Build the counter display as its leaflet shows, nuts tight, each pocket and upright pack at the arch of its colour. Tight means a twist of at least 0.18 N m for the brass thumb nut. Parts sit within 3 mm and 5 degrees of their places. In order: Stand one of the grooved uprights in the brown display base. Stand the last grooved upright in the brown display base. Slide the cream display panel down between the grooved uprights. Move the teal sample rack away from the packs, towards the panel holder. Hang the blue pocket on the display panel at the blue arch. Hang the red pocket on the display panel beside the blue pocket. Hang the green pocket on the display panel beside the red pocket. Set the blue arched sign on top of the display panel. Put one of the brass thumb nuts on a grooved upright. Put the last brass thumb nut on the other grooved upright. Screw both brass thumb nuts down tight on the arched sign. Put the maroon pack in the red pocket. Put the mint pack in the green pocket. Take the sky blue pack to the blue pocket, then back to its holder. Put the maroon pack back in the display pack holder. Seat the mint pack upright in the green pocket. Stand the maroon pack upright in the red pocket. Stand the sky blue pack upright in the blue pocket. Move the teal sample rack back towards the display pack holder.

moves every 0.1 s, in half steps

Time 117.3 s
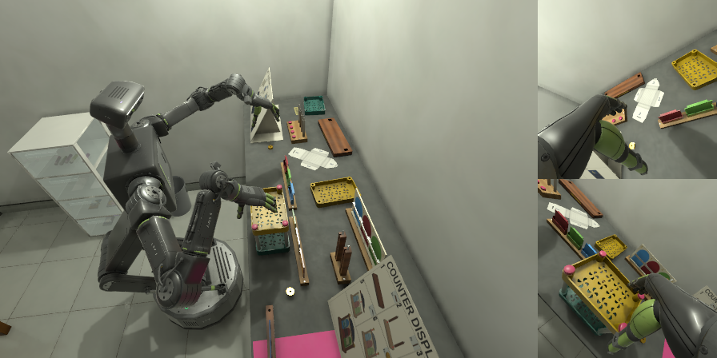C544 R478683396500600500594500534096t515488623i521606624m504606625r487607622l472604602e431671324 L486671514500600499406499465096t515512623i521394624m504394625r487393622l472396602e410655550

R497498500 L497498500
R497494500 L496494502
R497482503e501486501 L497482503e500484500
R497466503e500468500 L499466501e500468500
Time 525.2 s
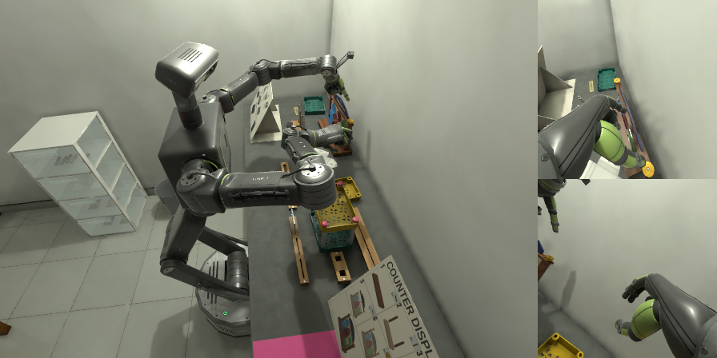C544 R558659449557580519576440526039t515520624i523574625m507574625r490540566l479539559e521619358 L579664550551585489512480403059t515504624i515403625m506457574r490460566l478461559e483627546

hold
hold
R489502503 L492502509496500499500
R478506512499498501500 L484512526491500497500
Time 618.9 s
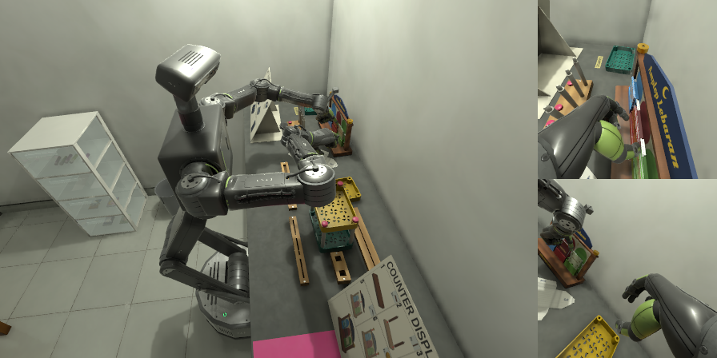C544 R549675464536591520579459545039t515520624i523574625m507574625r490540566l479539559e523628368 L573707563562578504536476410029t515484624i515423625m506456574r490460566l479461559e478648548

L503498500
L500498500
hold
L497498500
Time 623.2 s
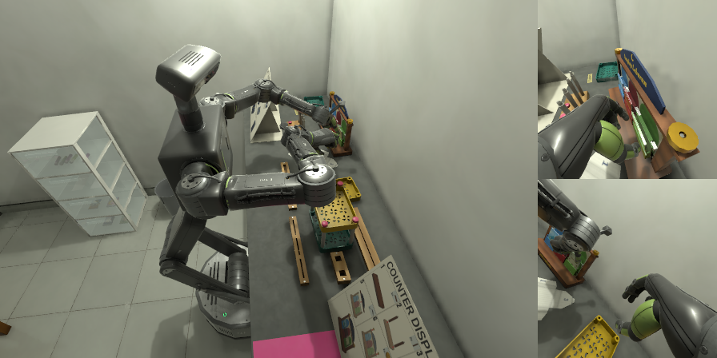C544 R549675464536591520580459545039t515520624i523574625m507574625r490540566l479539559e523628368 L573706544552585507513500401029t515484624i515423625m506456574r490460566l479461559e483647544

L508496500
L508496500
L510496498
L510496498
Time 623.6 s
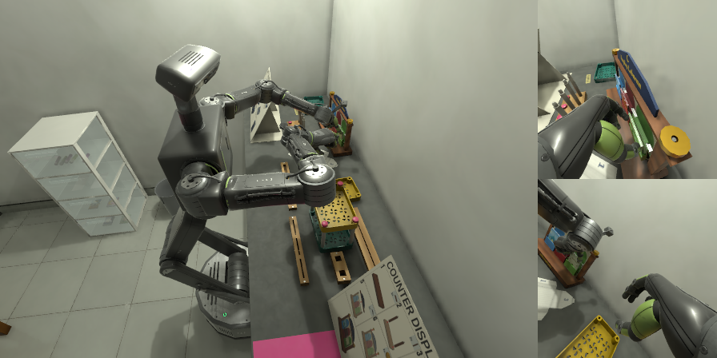C544 R548675464536591520579459545039t515520624i523574625m507574625r490540566l479539559e523628368 L575706544552585507513500401029t515484624i515423625m506456574r490460566l479461559e485647543

L507496498
L506496500
L506496500
L504498498
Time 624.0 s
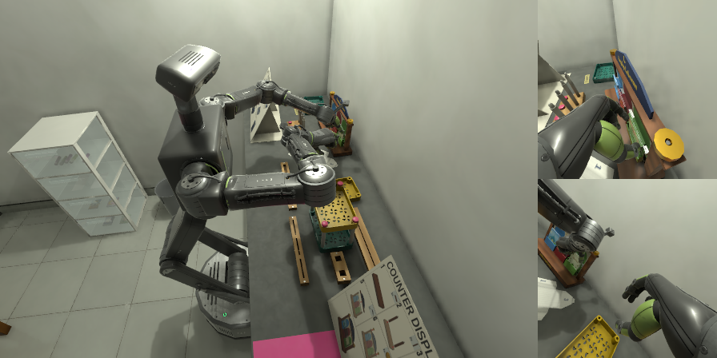C544 R548675464536591520579459545039t515520624i523574625m507574625r490540566l479539559e523628368 L577706545552585507513500401029t515484624i515423625m506456574r490460566l479461559e486647542

L501498499t500499500
hold
L499496501t501499500
hold
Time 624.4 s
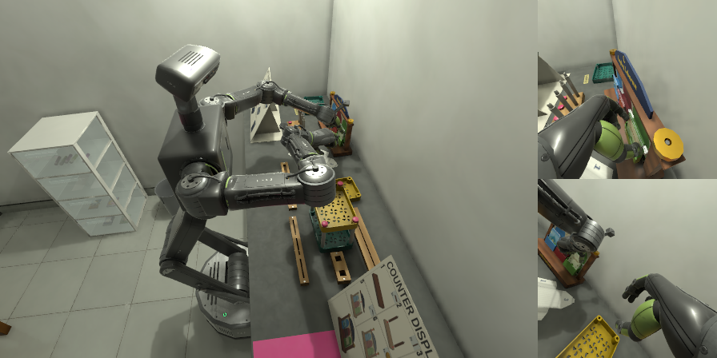C544 R548675464536591520579459545039t515520624i523574625m507574625r490540566l479539559e523628368 L578706545552585507513500401029t514484624i515423625m506456574r490460566l479461559e486647542

hold
Li500499500
L496496499
hold
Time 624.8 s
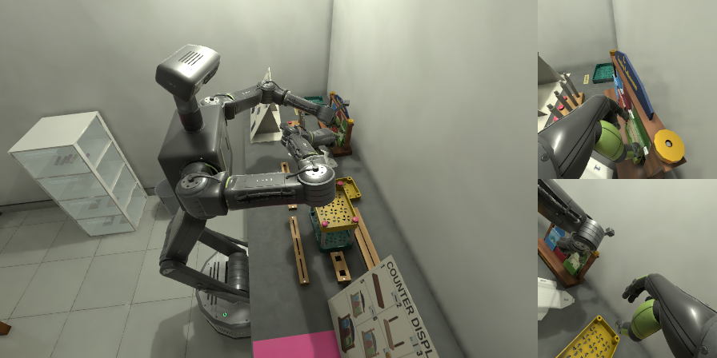C544 R549675464536591520579459545039t515520624i523574625m507574625r490540566l479539559e523628368 L577706545552585507513500401029t515484624i515423625m506456574r490460566l479461559e486647542

L494498497
Lt502500500
L494498497t501500500
hold
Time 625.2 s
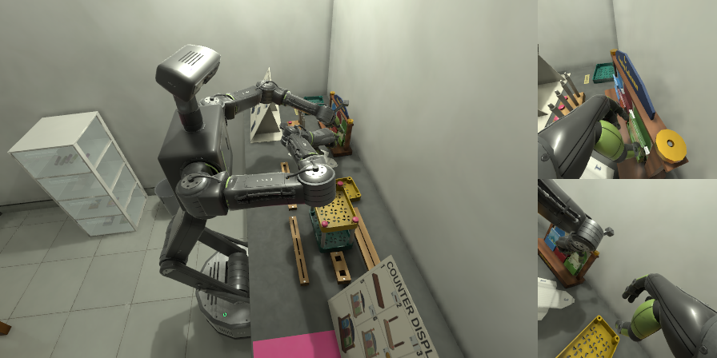C544 R549675464536591520579459545039t515520624i523574625m507574625r490540566l479539559e523628368 L577706545552585507513500401029t516484624i515422625m506456574r490460566l479461559e486647542

Lt499500500
L496496499
L494496497
hold
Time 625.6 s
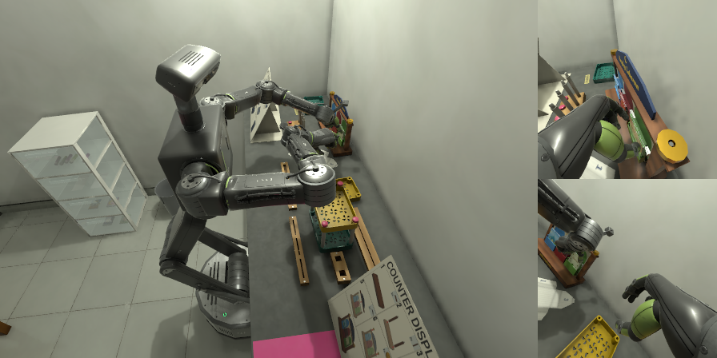C544 R549675464536591520579459545039t515520624i523574625m507574625r490540566l479539559e523628368 L576706545552585507513500401029t515484624i515422625m506456574r490460566l479461559e485647543

L496496499
L496496499
L494498497
L494498497
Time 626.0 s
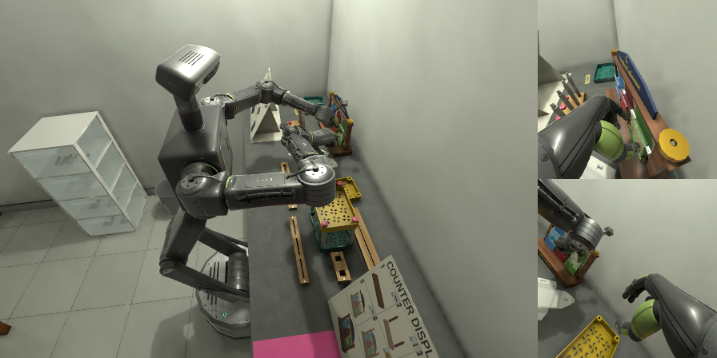C544 R549675464536591520579459545039t515520624i523574625m507574625r490540566l479539559e523628368 L576706545552585507513500401029t515484624i515422625m506456574r490460566l479461559e485647543

L493496496
L491496497
L489496497
L484494496e494490506
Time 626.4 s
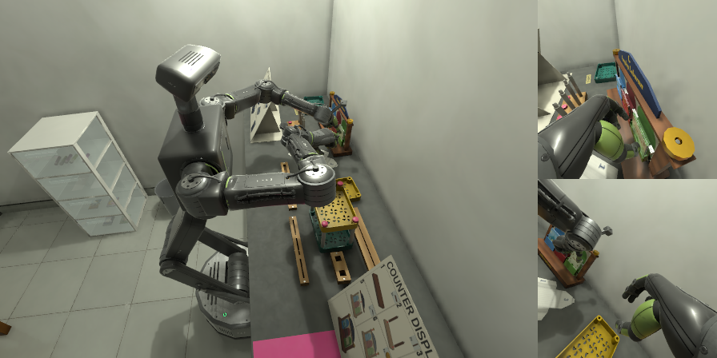C544 R549675464536591520579459545039t515520624i523574625m507574625r490540566l479539559e523628368 L574706545552585507513500401029t515484624i515422625m506456574r490460566l479461559e484647544

L476488494
L467480494
L463472501
L462462508
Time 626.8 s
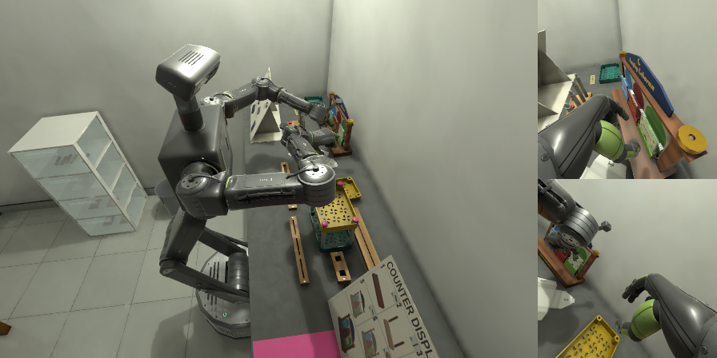C544 R549675464536591520579459545039t515520624i523574625m507574625r490540566l479539559e523628368 L568703544553585507513500401029t515484624i515422625m506456574r490460566l479461559e480645547

L464452515
L466450518
L474456516
L480468512
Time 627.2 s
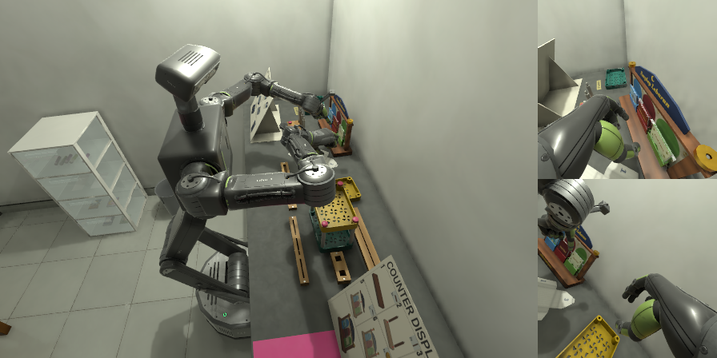C544 R548675464536591520579459545039t515520624i523574625m507574625r490540566l479539559e523628368 L561693548553585507513500401029t515484624i515422625m506456574r490460566l479461559e472641552

L490482504
hold
hold
L497498497
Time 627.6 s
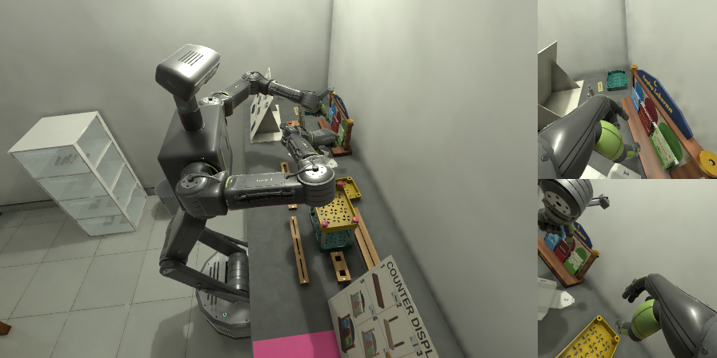C544 R549675464536591520579459545039t515520624i523574625m507574625r490540566l479539559e523628368 L560691549552585507513500401029t515484624i515422625m506456574r490460566l479461559e471640553

Rt500499500
Rt500496501i499505501m499496498
Rt500487502i497515502m498483487
Rt501479501i496522501m499471467
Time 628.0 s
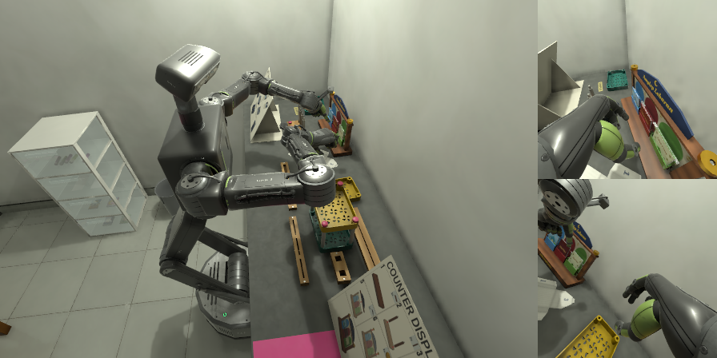C544 R548675464536591520579459545044t514515625i522580626m506568622r490540566l479539559e523628368 L560691549552585507513500401029t515484624i515422625m506456574r490460566l479461559e470640553

Rt501476499i495525498m500475458
Rt500479497i494517497m501487464
Ri496509497m501497484
Rm501499494
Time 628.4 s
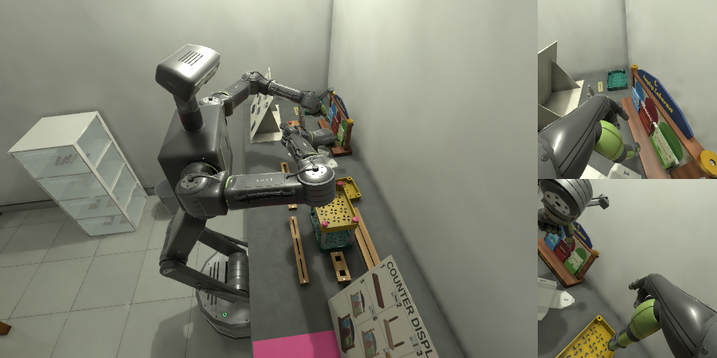C544 R549675464536591520579459545069t515489623i516604624m506544578r490540566l479539559e523628368 L560691549552585507513500401029t515484624i515422625m506456574r490460566l479461559e471640553

Rm500500496
hold
B494495500
B483486500
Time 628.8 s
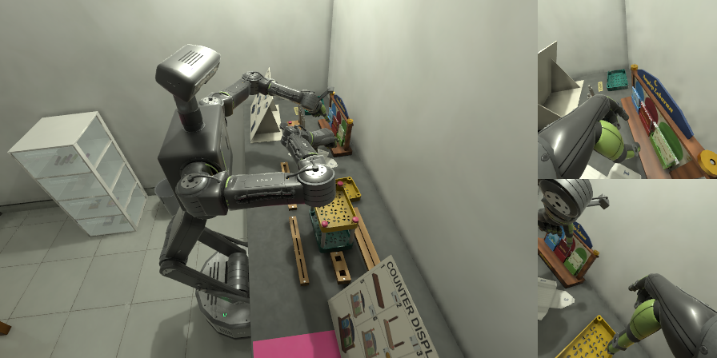C544 R548675464536591520580459545070t515488623i516601625m506544574r490540566l479539559e522628367 L560692549552585507513500401029t515484624i515422625m506456574r490460566l479461559e470640552

B472476501
B463469501
B457464501
B455462501
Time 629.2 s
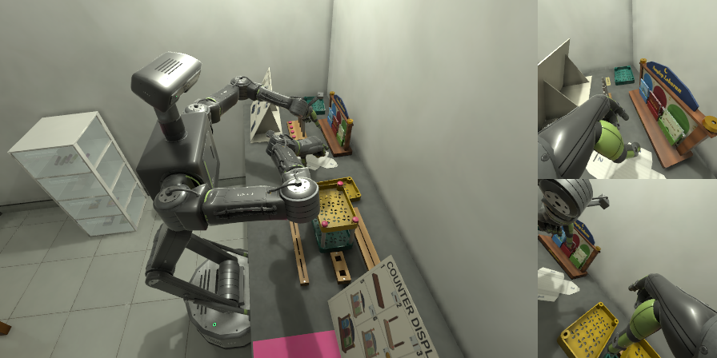C544 R533674450536591520579459545070t515488623i516601625m506544574r490540566l479539559e508628353 L545691535553585507513500401029t515484624i515422625m506456574r490460566l479461559e455640539

B457464502
B462469501
B469475501
B480483501
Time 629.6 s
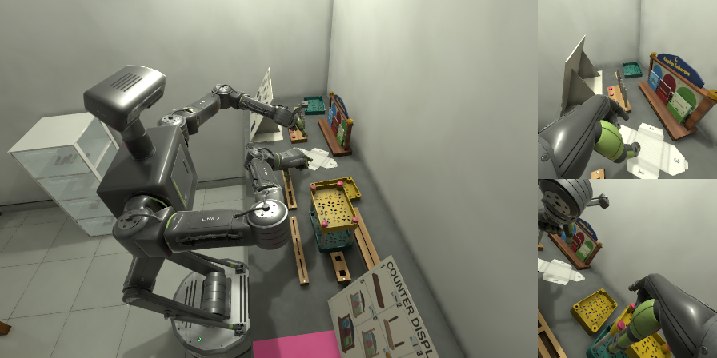C544 R517675435536591520579459545070t515488623i516601625m506544574r490540566l479539559e493628339 L528691520553585508513501401029t515484624i515422625m506456574r490460566l479461559e439640523

B492493500
hold
hold
hold
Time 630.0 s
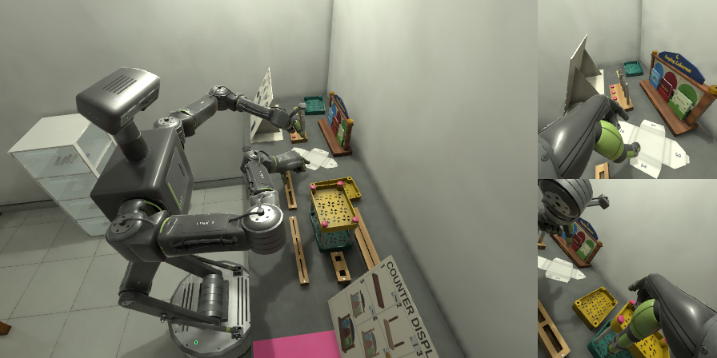C544 R516675434536591520579459545070t515488623i516601625m506544574r490540566l479539559e491628337 L527692518552585507513500401029t515484624i515422625m506456574r490460566l479461559e438640521

hold
hold
hold
hold
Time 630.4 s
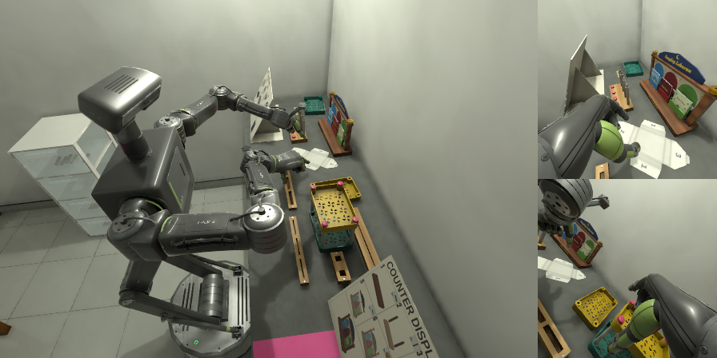C544 R515675433536591521579459545070t515488623i516601625m506544574r490540566l479539559e491628337 L527691518553585507513500401029t515484624i515422625m506456574r490460566l479461559e437640522

hold
hold
hold
B506494500
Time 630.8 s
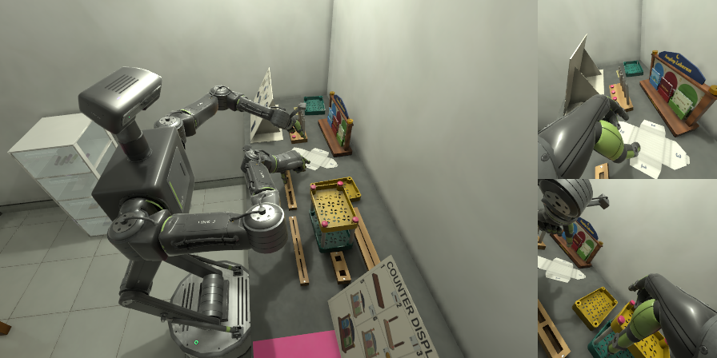C544 R516675434536591520579459545070t515488623i516601625m506544574r490540566l479539559e491628337 L527691518552585507513500401029t515484624i515422625m506456574r490460566l479461559e437640522

B516484501
B525475503
B527473503
L507498493 B522478501
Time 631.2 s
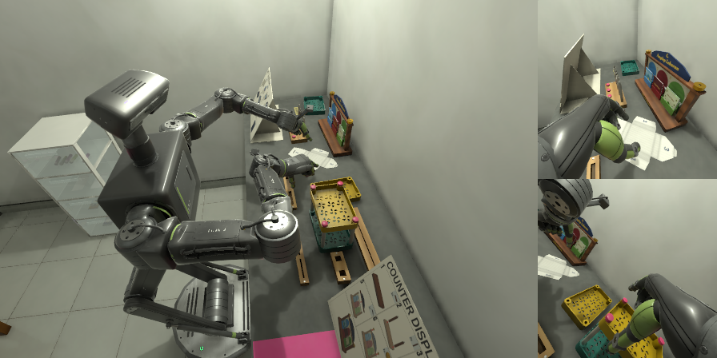C544 R525675426536591521579459545070t515488623i516601625m506544574r490540566l479539559e501628328 L536691510552585508514500401029t515484624i515422625m506456574r490460566l479461559e447640513

B511489500
hold
hold
hold
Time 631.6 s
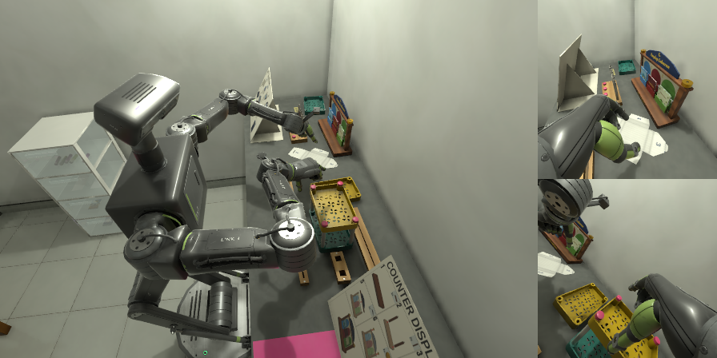C544 R528674424536591521579459546070t515488623i516601625m506544574r490540566l479539559e504628327 L538691508552585508514500401029t515484624i515422625m506456574r490460566l479461559e448640512

hold
hold
hold
hold
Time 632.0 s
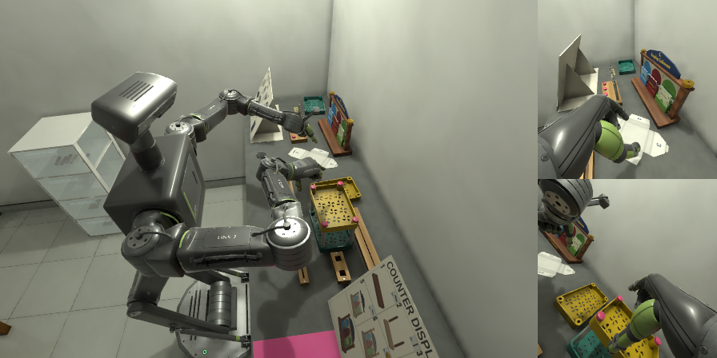C544 R529675423535591521579459545070t515488623i516601625m506544574r490540566l479539559e504628327 L539691508552585508514501401029t515484624i515422625m506456574r490460566l479461559e450640511

hold
hold
hold
R501498496 B494506500
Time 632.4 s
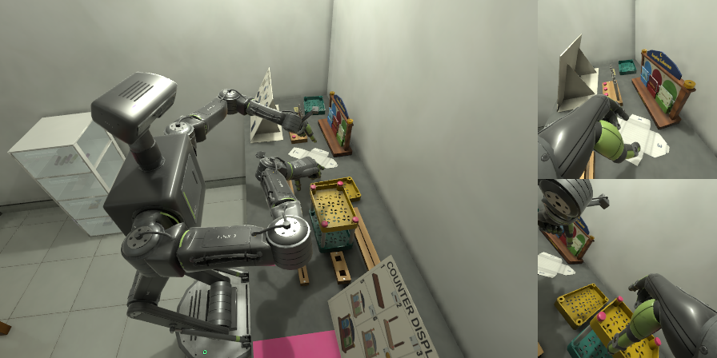C544 R528675424536591521579459546070t515488623i516601625m506544574r490540566l479539559e504628327 L538691509552585508514500401029t515484624i515422625m506456574r490460566l479461559e449640511

B483515499
R494498500 B473524499
B471526500
B476521500
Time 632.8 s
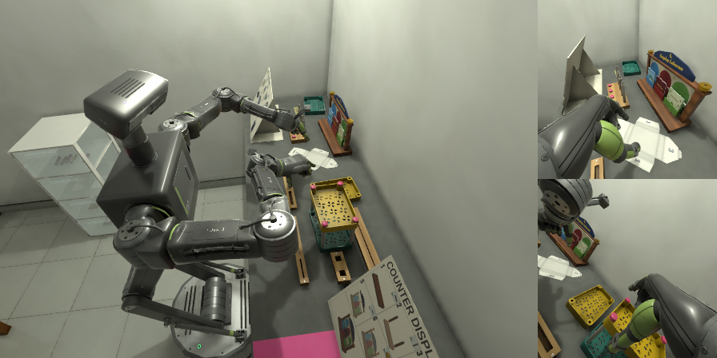C544 R518675431536591521579459545070t515488623i516601625m506544574r490540566l479539559e494628335 L528691516552585508514500401029t515484624i515422625m506456574r490460566l479461559e438640519

B488511500
hold
hold
hold
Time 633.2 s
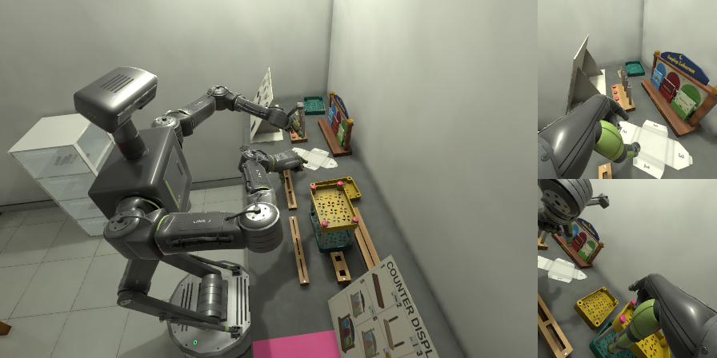C544 R515675433536591520579459545070t515488623i516601625m506544574r490540566l479539559e490628336 L526691518552585508513500401029t515484624i515422625m506456574r490460566l479461559e437640521

hold
hold
hold
hold
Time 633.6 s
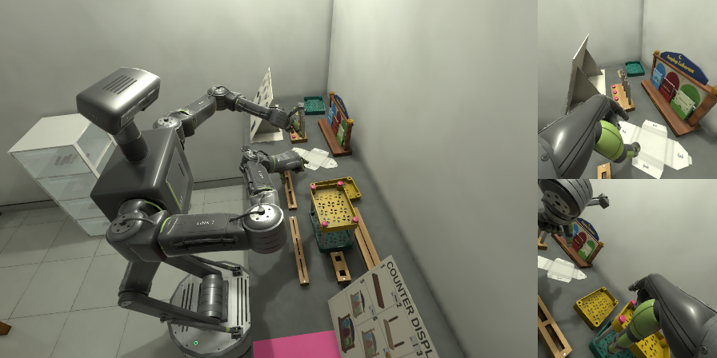C544 R514675434536591520579459546070t515488623i516601625m506544574r490540566l479539559e491628337 L525691519553585508514500401029t515484624i515422625m506456574r490460566l479461559e436640522

hold
hold
R504498490499496501500t500505501i499497500 L500494492501504501500t500495500i500504500
R507498484496490502500t500512501i499489500 L498490490503510503500i500510500
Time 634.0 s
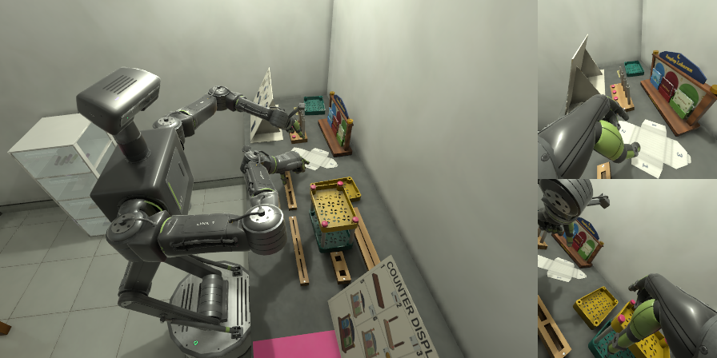C544 R516675433535591520579460547068t515488623i515600626m506544574r490540566l479539559e490628336 L526691518552585507513501401028t515483624i515423625m506456574r490460566l479461559e436640521

R515500473494482503500t500514501 L500484483506520506500i500510500
R523502461493476504500t500514501i500494499 L502480474507526507500t500496500i500504500
R531502453490472504500t500513500i500493499 L506478467507530510500t500496500i500503500
R535502448489468506500t500513500i500489500e484472444 L508476463509534511500t500496500
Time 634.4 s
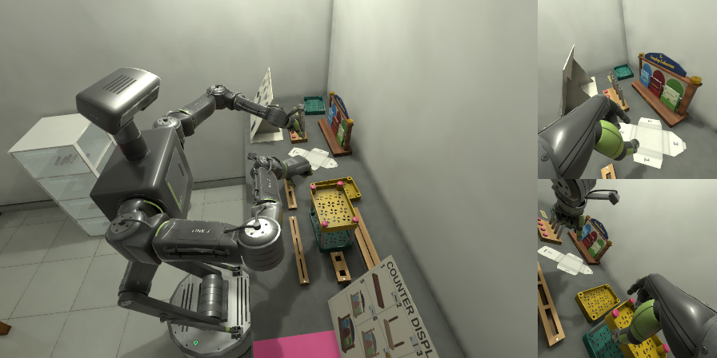C544 R521676426529594520571465561046t515505625i515589626m506544574r490540566l479539559e489626324 L527688513548588502494505400018t515477624i515431625m506457574r490460566l479461559e435639522

R534502450489468506500t500511500i500489500e482462450 L506476464509534511500t500499500i500501500
R531500453489468506500t500511500i500488500 L505476469507534510500t500495499i500506499m500500499r500500499l500500499
R529502455489470506500t500509500i500488500 L505478469507532510500t500498500i500502500m500500501r500500501l500501500
R529500455490472504500t500509500i500489500 L505478469509530508500t501494499i501506499m500500498r500500498l500500499
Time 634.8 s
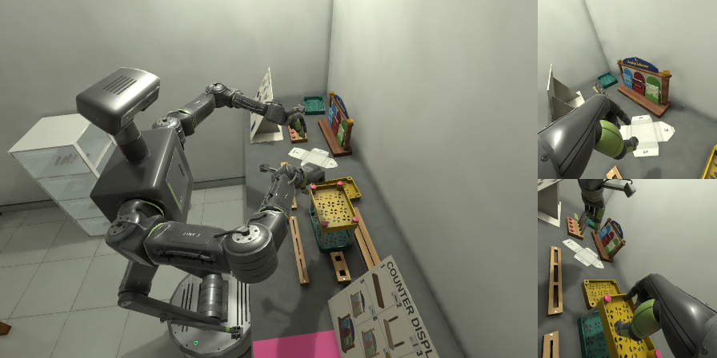C544 R528677415520596517555474579025t515519625i515574626m506543574r490540566l479539559e485617316 L528683506540591496469510406012t515473624i515435625m506457573r490460565l479461559e435637522

R530500457490474504500t500507500i500494500 L508480469507530507500t500501500i500498500m500500501r500500501l500500501
R530500460493474504500t500503500i500497500 L506478470506528508500
R526502461492474506500t500499500i500498500e507556479 L505480472507528510500
R527504457489472506500t501505499i501493499r500500499e508570480 L506480467507530510500
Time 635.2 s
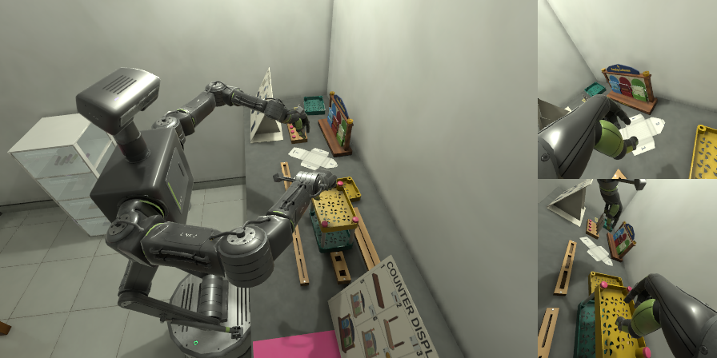C544 R535678407513598514540481590017t515524625i515568626m506543574r490540566l479539559e484618313 L530680499533594493448512415013t515474624i516434625m506457574r490460566l478461560e435635522

R527506454490470504500t500502500i500499500r500501500e508556494 L506480464507532510500
R524506460492472503500r500500501 L508482463507534510500
R522508466492474503500r500500501 L506486464509534511500e513486493
R518512470493478504500 L506486464509534511500
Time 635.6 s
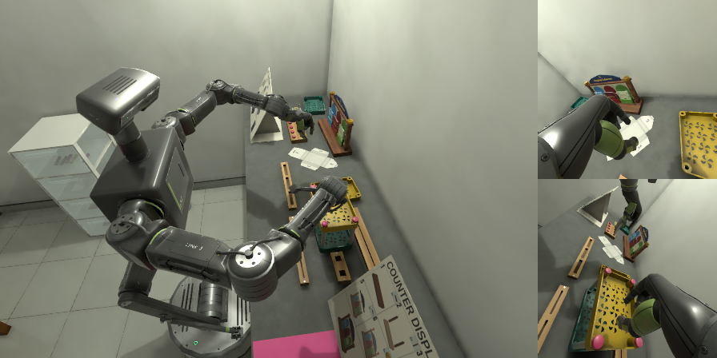C544 R541680397507599509521489597014t515526625i515567626m506543574r490540566l479539559e485628312 L531677492523597492428512432014t515474624i516433625m506457574r490460566l478461560e437633521

R518516470493480504500 L506486464507534510500
R519516471493482502500 L508486463507534510500
R518514473493482502500 L508488463509534508500
R518514473493482502500 L506488464510534510500
